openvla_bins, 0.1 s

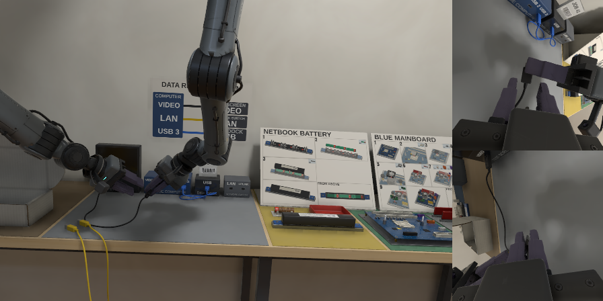R -237 123 1022, -74 57 34, 66 69 29, 9. L -275 108 969, 59 45 67, 75 -61 -25, 33. Base. Camera 411, 5 -98 -19

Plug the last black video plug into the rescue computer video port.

128 128 128 128 128 128 1 131 131 129 128 128 128 89 128 128 128
